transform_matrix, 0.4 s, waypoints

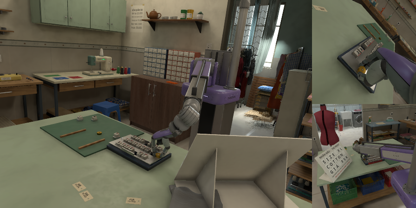R 719 270 46, 0 0 -100, 33 -95 0, 16, tips 17 32 121, 25 63 123, 5 62 122, -8 28 65, -17 31 56. Base. Camera 1354 862 518, -68 -68 -27, -72 69 8
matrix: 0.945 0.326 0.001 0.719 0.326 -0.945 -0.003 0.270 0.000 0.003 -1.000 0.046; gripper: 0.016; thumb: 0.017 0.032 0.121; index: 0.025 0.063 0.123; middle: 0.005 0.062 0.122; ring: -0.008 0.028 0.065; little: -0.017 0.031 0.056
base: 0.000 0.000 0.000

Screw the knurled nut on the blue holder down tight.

matrix: 0.864 0.504 0.001 0.718 0.504 -0.864 0.000 0.269 0.001 0.001 -1.000 0.046; gripper: 0.019; thumb: 0.017 0.031 0.121; index: 0.025 0.066 0.123; middle: 0.005 0.064 0.122; little: -0.016 0.031 0.058
